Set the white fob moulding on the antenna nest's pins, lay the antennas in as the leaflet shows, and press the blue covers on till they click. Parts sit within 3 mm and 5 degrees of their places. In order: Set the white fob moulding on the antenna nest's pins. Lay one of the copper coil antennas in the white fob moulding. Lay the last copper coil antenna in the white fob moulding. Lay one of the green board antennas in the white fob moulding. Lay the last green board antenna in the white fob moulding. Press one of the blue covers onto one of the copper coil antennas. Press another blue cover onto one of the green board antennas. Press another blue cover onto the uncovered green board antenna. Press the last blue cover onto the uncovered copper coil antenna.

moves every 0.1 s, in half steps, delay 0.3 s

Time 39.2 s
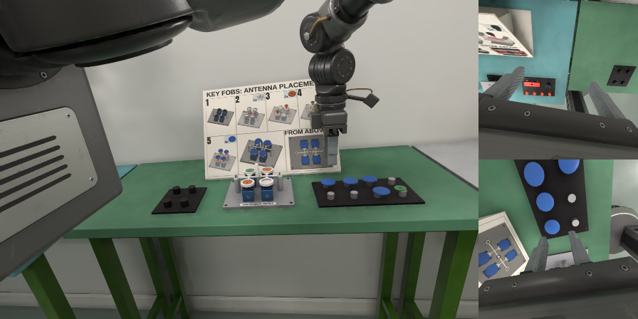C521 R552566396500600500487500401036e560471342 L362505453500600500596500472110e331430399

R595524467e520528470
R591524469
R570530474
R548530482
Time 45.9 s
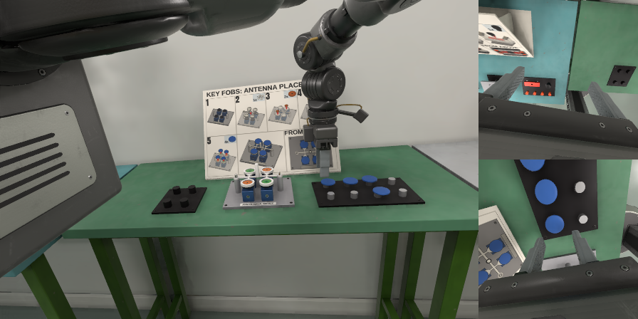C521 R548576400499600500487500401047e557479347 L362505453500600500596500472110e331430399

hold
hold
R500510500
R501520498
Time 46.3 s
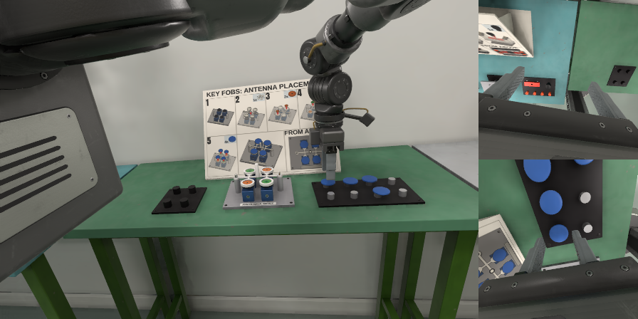C521 R549577401500600500487500401047e557479347 L362505453500600500596500472110e331430399

R499524497
R498522499
R498516499
hold
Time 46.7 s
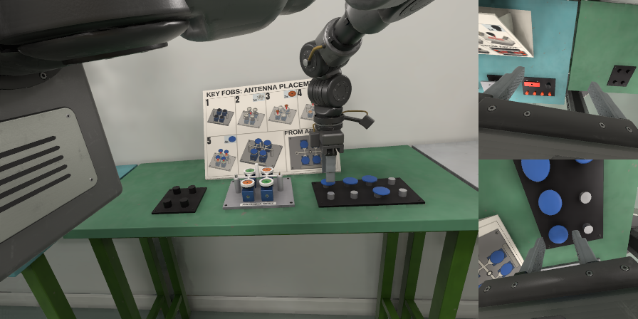C521 R549579400500600500487500401047e557480347 L362505453500600500596500472110e331430399

hold
R500498500
hold
hold
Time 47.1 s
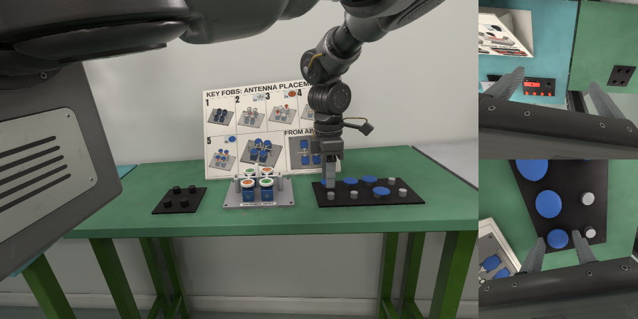C521 R549582400500600500487500401047e557482347 L362505453500600500596500472110e331430399

R500500500500500500477
hold
hold
hold
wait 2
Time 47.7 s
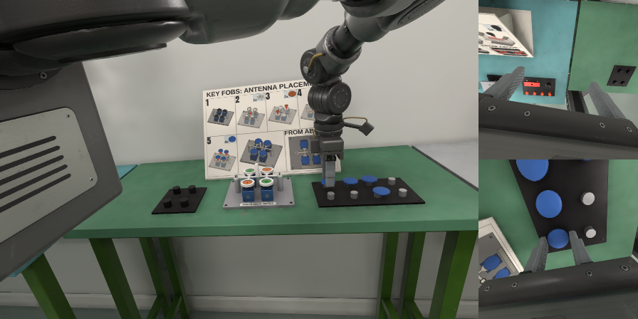C521 R549582400500600500487500401035e557482347 L362505453500600500596500472110e331430399

R500490500
R500472500
R489448499
R468432497
R446430494
R424440494
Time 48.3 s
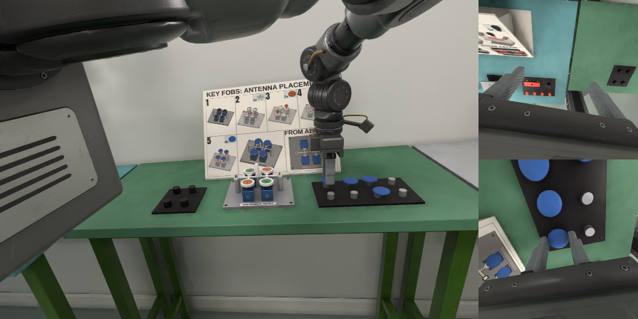C521 R549580400500600500487500401034e557481347 L362505453500600500596500472110e331430399

R409452492e482468517
R404462492e476470524
R402464493e472474528
R402464493e463464532
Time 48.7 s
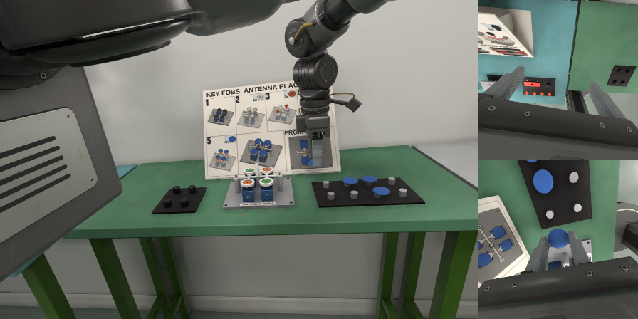C521 R539566400500600501487501401034e557473346 L362505453500600500596500472110e331430399

R400464492e453456536
R403468491e454462535
R409492492
R428534496
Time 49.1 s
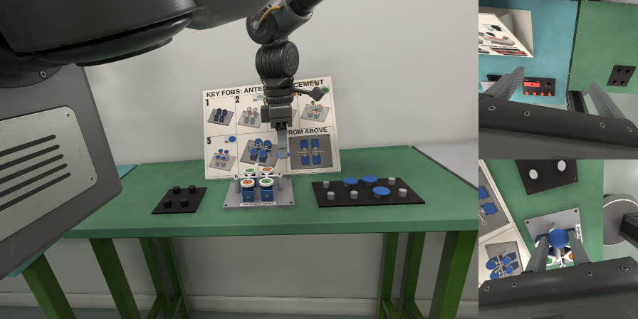C521 R518558398500600501487501401034e551466352 L362505453500600500596500472110e331430399

R452570497
R480582499
R496570500
R503546499
